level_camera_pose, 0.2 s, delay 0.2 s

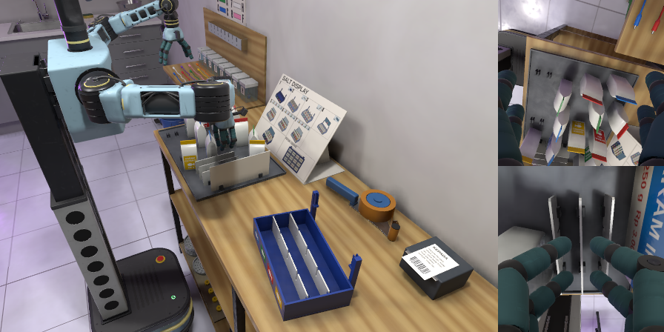R -94 636 1049, 0 100 0, 43 0 -90, 16, tips 19 -16 131, 19 16 131, -19 17 131, -19 -16 131. L -327 457 1488, 0 100 0, 76 0 64, 112, tips 19 66 131, 19 -66 131, -19 -66 131, -19 66 131. Base. Camera 768, -1 57 82, 100 1 0
R476659512500600500543500410016t500500500i500500500m500500500r500500500 L418614622500600500576500564112t500500500i500500500m500500500r500500500 B500500500

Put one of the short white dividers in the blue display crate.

R476671513500600501544501410015r500499500
